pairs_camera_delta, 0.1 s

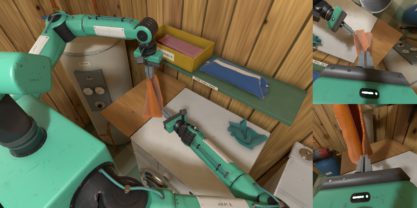R 41 42 920, -52 -47 71, 84 -44 33, 2. L -29 -130 800, 3 64 76, -91 -30 29, 4. Base. Camera 899, -3 -66 -75

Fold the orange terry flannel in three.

R: position x=+14 y=-2 z=-7 rotation rx=-3.5 ry=+2.4 rz=-2.6 grip=-2 | L: position x=+3 y=-4 z=+5 rotation rx=+0.9 ry=+4.6 rz=+5.2 grip=+1 | base forward=+0 left=+0 turn_left=+0.0
